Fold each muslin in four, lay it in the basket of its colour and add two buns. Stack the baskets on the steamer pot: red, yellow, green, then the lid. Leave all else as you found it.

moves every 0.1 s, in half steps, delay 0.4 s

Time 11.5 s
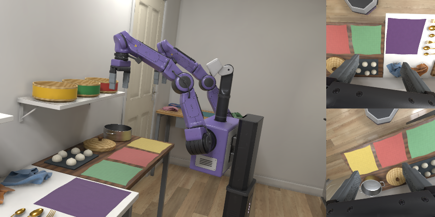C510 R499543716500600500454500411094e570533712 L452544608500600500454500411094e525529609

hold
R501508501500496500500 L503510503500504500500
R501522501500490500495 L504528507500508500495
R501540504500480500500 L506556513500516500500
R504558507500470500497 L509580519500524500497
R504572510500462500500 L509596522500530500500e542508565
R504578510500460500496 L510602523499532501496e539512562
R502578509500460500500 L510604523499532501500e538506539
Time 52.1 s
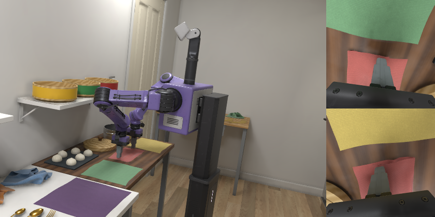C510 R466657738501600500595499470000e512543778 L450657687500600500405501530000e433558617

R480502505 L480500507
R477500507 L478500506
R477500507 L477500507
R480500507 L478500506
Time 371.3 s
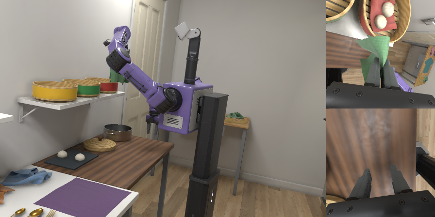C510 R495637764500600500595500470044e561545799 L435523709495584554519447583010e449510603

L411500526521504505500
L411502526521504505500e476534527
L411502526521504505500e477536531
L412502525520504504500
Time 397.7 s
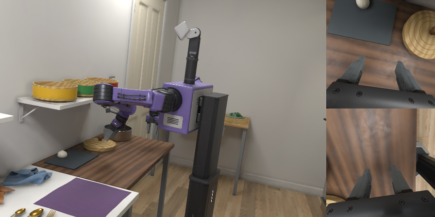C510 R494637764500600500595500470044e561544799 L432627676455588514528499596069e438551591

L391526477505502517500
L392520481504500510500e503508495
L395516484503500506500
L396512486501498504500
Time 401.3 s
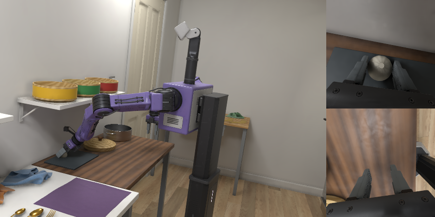C510 R494637764500600500595500470044e561544799 L370655669435573520530500596053e436563599

L500500500500500500496
L500500500500500500509
L500500500500500500497
L500500500500500500509
hold
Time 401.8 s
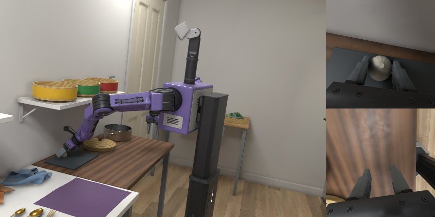C510 R494637764500600500595500470044e561544799 L370655669435574520530500596051e436563599

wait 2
L509488498
L519476494
L533458489
L545448487
L556442487
L564446491499500499500e517478450
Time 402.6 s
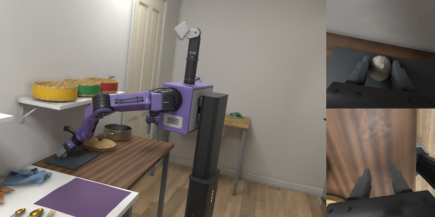C510 R494637764500600500595500470044e561544799 L370654669435574520530500595050e436563599

L581454494498500491500e517480456
L596464500495500486500e515482463
L610472506494500481500e510482475
L616476509494500481500
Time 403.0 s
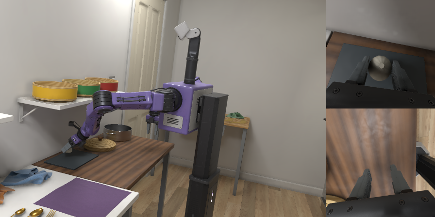C510 R494637764500600500595500470044e561544799 L378645667435574520530500596050e438558592

L617476513494500481500
L617472516495498480500
L615464523495494480500
L613458530497490479500e489482526
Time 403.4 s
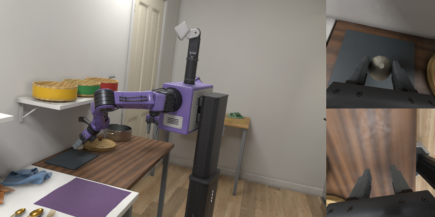C510 R494637764500600500595500470044e561545799 L395639667441579519530500595050e441555585

L613450536498488480500
L610446538500488479500
L607442538501488480500
L600436537500488482500
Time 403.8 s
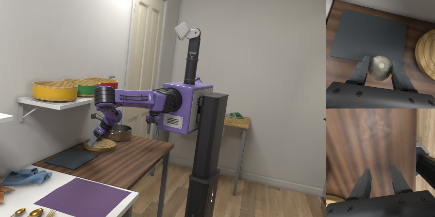C510 R494637764500600500595500470044e561545799 L415634670450585516528499596050e441552585

L581418530499486484500e493448549
L557400524499484490500e500438535
L532386517499482493500e509432522
L514380512499482499500e515428514
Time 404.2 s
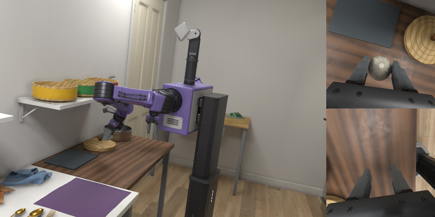C510 R494637764500600500595500470044e561545799 L434624677460591513521496598050e438547592

L502376509499482499500e522428510
L498374507497482500500e525428507
L498374507497482500500e528428507
L500374508497482500500e531430510
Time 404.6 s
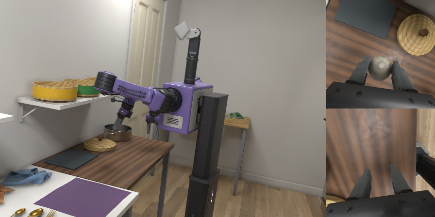C510 R494637764500600500595500470044e561545799 L443607681464593509511495599050e438537598

L500374508500482500500
L500376508500482500500
L498376507499482501500
L498376507497482500500e542438516
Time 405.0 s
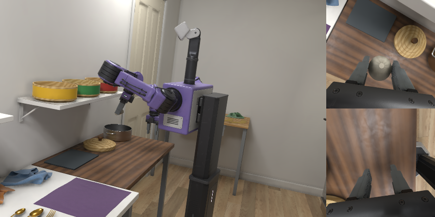C510 R494637764500600500595500470044e561545799 L443585682463593504501496600050e442524599

L494376505497482500500e542442516
L484382506499480501500e540450518
L456402502497480505500e531460520
L425428497495480510500e517478522
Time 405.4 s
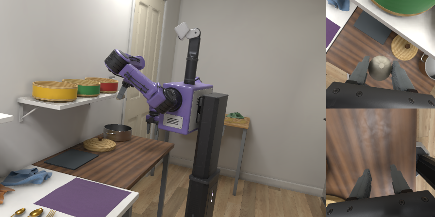C510 R494637764500600500595500470044e561545799 L443563683463593499490497599050e448512601

L398456495494482514500e500496521
L384478491493484517500e488508519
L380490489493484517500e480516523
L380494489493484517500
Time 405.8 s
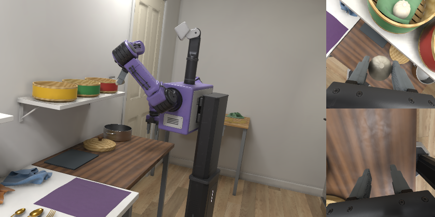C510 R495637764500600500595500470044e561545799 L439544684462592493478498598050e455503604

L382494491493484517500
L382494491493486517500
L382494491493486517500
L382498491493486517500e474528537
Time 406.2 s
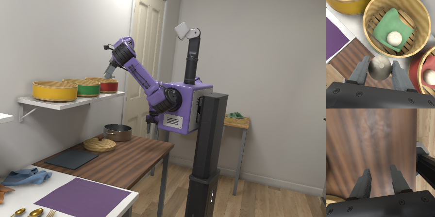C510 R494637764500600500595500470044e561545799 L419539682456588485468500595050e454503608

L391508490495486515500e473532535
L406522491495490512500e473536527
L431540489497494508500e475534511
L455552489e479532497
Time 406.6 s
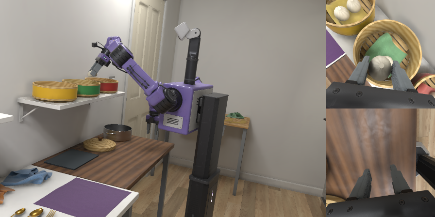C510 R494637764500600500595500470044e561545799 L399538681450584477459500591050e451506613

L475552490e482526489
L486542494
L495524497
hold
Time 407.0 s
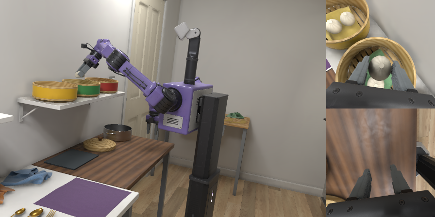C510 R494637764500600500595500470044e561545799 L383542679447580472454500589050e446512619

L500504500
hold
hold
L500506500
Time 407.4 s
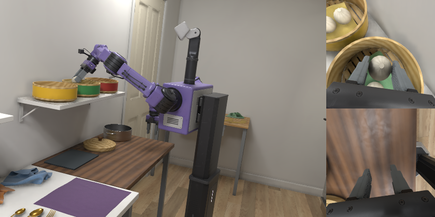C510 R494637764500600500595500470044e561545799 L381549678446579472454500589050e444515617

L500514500
L500526500499500501500
L500536500
L500542500500500503500
L500542500500500503500
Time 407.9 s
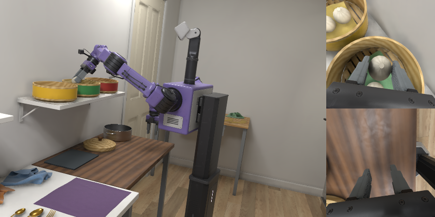C510 R494637764500600500595500470044e561545799 L381549678446579472454500589050e444516617

L501534499
L503526500
hold
L500506500
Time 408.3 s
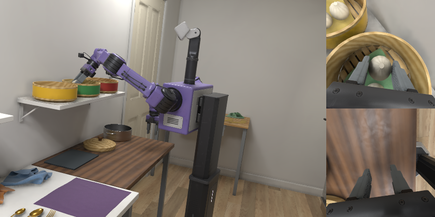C510 R494637764500600500595500470044e561545799 L381555678445579471454500589050e443517616

hold
hold
hold
L500500500500500500510
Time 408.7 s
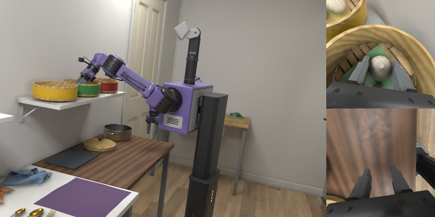C510 R494637764500600500595500470044e561545799 L381560678445578471454500589050e442518616

L500500500500500500506
L500500500500500500504
hold
L501498499
hold
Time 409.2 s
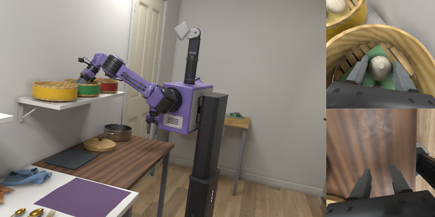C510 R494637764500600500595500470044e561545799 L381560678445578471454500589060e442518616

hold
L500498500
hold
hold
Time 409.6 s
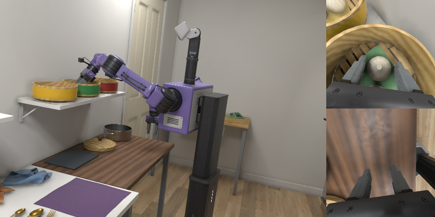C510 R494637764500600500595500470044e561545799 L381560678445578471454500589064e442518616

hold
R496486498500498500500 L501486501e499502501
R490470495500496500500 L503472500
R484448491500494500500 L506452500
R481432488500492500500 L510440499
R475416487500492500500 L516440499
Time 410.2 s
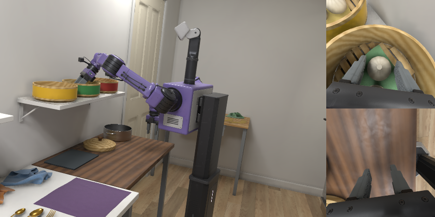C510 R494637764500600500595500470044e561545799 L381560678445578471454500589064e442518616

R470404487500490500500e490466492 L520448495500502497500
R462392488500490500500 L522460494502504496500
R460384488499488499497 L520468493500504494500
R458378489500488500500 L522474494502506493500
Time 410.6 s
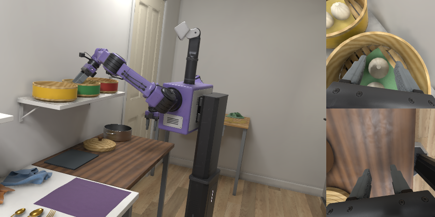C510 R492628762500600500596500474044e560541798 L382551678445578471454500589064e443516616

R458376489500490500500 L523476493
R458376489500490500500e476448479 L526476493503506495500
R458376489499490499500e471450477 L527476492503504495500
R457378488499488499500 L529478490502506493500
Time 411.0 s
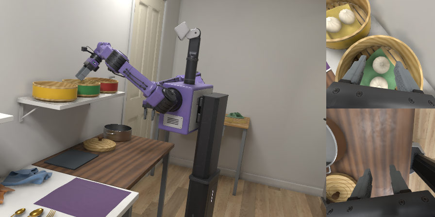C510 R485609760500600500598500480041e559534797 L385544677446580473456500590064e446513615

R454378488500488500500 L532482488502506493500e505494479
R451382485500488500500 L539484484503508492500
R444384480500486500497 L549486477505508490500
R436390474500484500500 L567490470508512488500
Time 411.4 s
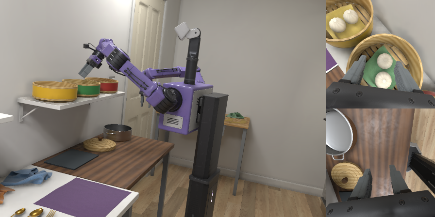C510 R478587758500600500599500486041e555525793 L390540676448582476459500591064e448510612

R429394472500482500500e433456447 L581498462511514485500
R424400469500480500500e427464442 L590506457512518484500
R421406466500480500500e423470438 L594512455512518484500
R418426466501482501500 L594520455512518484500
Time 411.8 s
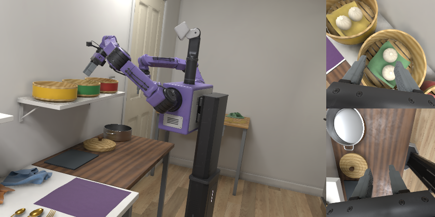C510 R469566756501600500600499494038e548515787 L397537673451585480463500593064e449509607

R418448466501486501497 L593526457512516484500
R421474469501488501500 L590534460511516485500e515540424
R424490472500490500497 L586540464511514485500e514546431
R423502475500490500500 L584546465511514485500e512552435
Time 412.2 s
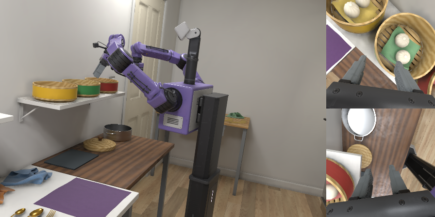C510 R456548750501600500600499506038e536507776 L413538666457590492473496596064e453510593

R426508475499492501500 L580546466509514486500
R435508478501492501500 L568540471508512488500
R450508483 L552530477505510490500
R471504491 L532518488
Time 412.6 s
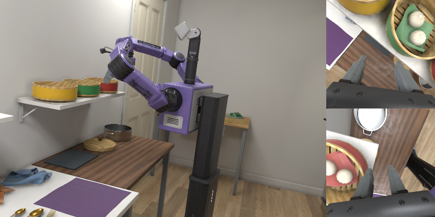C510 R442543744501600500599499514034e522506765 L428544659464593502482491598064e456516579

hold
hold
R501502504499500501500
hold
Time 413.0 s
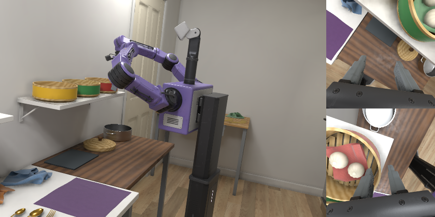C510 R431544740501600500598499518034e511510755 L439551654470595509488487598064e459524570

L500500500501500499500
hold
hold
R501510501
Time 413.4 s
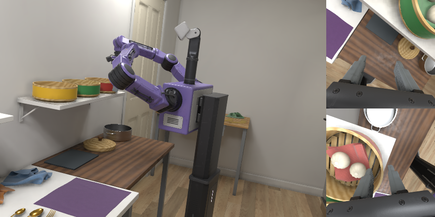C510 R431544740500600500598500518034e510511754 L441551654471595509489487599064e459525569

R501522501500500500496
R501540504
R500552503500500500496
R500560503
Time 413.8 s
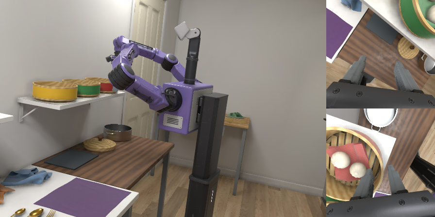C510 R430544740500600500598500518034e510511754 L441551654471595510489487598064e459525569

R501558501e503520527
R500550500e500520524
R500538500
R500522500
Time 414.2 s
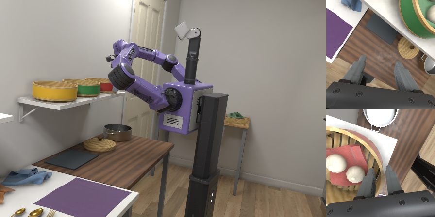C510 R431551741500600500598500518026e511512757 L441551654471595510489487598064e459525569

R500510500500500500497
R500502500500500500497
hold
hold
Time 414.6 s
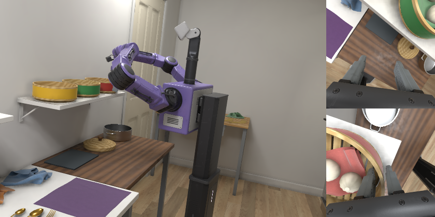C510 R430559741500600500598500518026e511515761 L441551654471595510489487598064e459525569

hold
hold
R500498500500500500477
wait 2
R501500499
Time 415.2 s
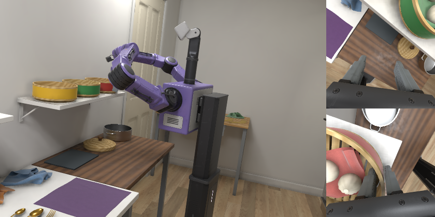C510 R430560741500600500598500518023e511515761 L441551654471595510489487598064e459525569

hold
hold
hold
R501494501
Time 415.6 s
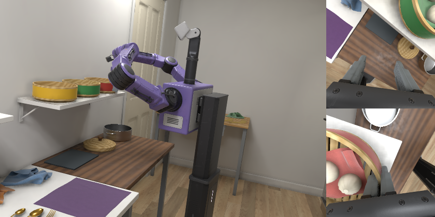C510 R430560741500600500598500518009e511515761 L441551654471595509489487598064e459525569

R501486501
R503476503
R501470504
R501470501
R501474501 L501498499
R500484500500500503500
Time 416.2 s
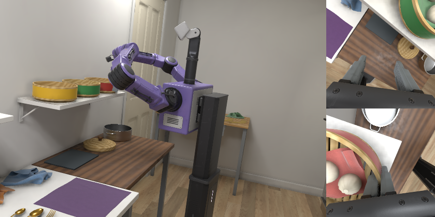C510 R431560741501600500598499518009e511515761 L440551654471595509489487598064e459525569

hold
hold
hold
R509496513500500503500
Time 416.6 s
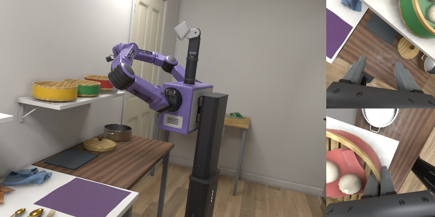C510 R431555741501600500598499518009e511513760 L441551654471595509489487598064e459525569

R517494528
R527494548
R535494563
R540494572498500504500
